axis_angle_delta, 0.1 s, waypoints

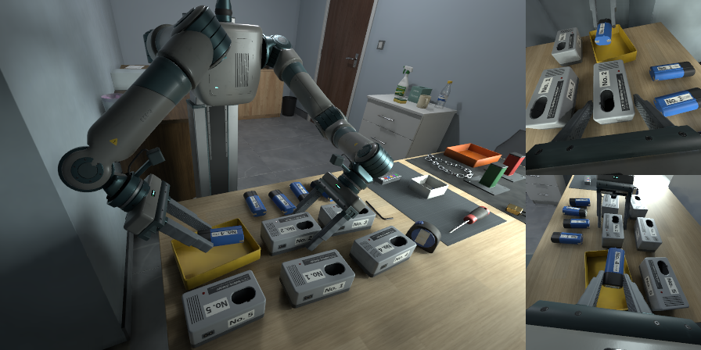R 689 -307 857, 19 66 -73, 96 -27 1, 44. L 730 -61 805, -10 -67 -73, -99 15 0, 94. Camera 1075 -406 1258, -73 45 -52, 49 87 6

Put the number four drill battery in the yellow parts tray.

right position: 0.0 -0.1 -1.6; rotation: 0.05 0.78 -0.63 0.4; gripper: 3.4
left position: 0.0 0.3 1.0; rotation: 0.21 -0.96 0.16 0.7
